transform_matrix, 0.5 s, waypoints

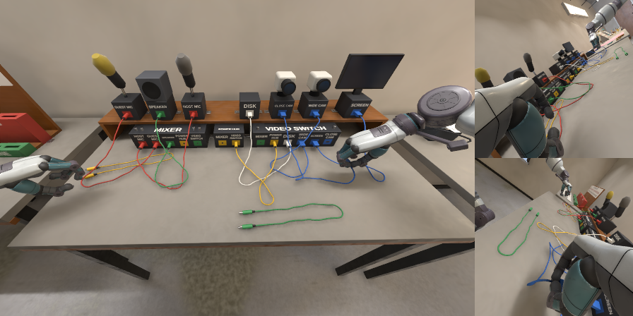R 616 -381 74, 6 6 -100, 6 100 7, 0, tips 24 46 134, 28 66 136, 9 54 85. L 549 510 68, 32 -39 -86, -54 68 -50, 9, tips 24 -37 133, 26 -79 135, 9 -54 93. Base. Head 0 45. Camera 246 0 479, 71 0 -71, 0 -100 0
right matrix: -0.996 0.064 0.063 0.616 0.068 0.996 0.062 -0.381 -0.059 0.066 -0.996 0.074; gripper: 0.000; thumb: 0.024 0.046 0.134; index: 0.028 0.066 0.136; middle: 0.009 0.054 0.085
left matrix: -0.781 -0.536 0.320 0.549 -0.624 0.677 -0.390 0.510 -0.008 -0.504 -0.864 0.068; gripper: 0.009; thumb: 0.024 -0.037 0.133; index: 0.026 -0.079 0.135; middle: 0.009 -0.054 0.093
base: 0.000 0.000 0.000
head: 0.000 0.785

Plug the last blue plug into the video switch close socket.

right matrix: -0.984 0.159 0.077 0.711 0.163 0.985 0.055 -0.404 -0.068 0.067 -0.995 0.040; thumb: 0.024 0.050 0.132; index: 0.028 0.063 0.134
left matrix: -0.781 -0.537 0.319 0.550 -0.624 0.677 -0.390 0.511 -0.007 -0.503 -0.864 0.067; thumb: 0.025 -0.037 0.133; index: 0.026 -0.080 0.135; middle: 0.009 -0.054 0.092
base: 0.000 0.000 0.001
